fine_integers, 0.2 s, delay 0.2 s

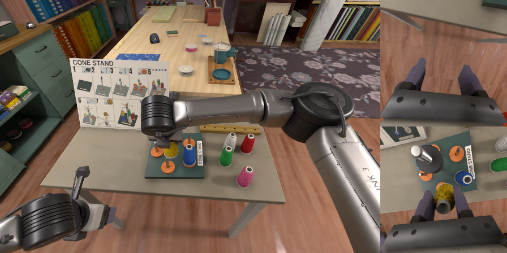R 574 -81 193, 37 -17 -91, -41 -91 0, 38. L 455 165 99, 30 -12 -95, -41 -91 -1, 66. Base. Head -20 47. Camera 235 -27 605, 64 -23 -73, -34 -94 0
57391,-8141,19327,29239,-6186,6179,3839,45502,16488,9946,29745,-6357,4994,6629,0,0,0,-3505,8194

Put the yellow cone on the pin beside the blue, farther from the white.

57500,-6076,17734,29261,-6183,6189,3595,45507,16463,9952,29735,-6358,5002,6629,-5,0,2,-3475,8204
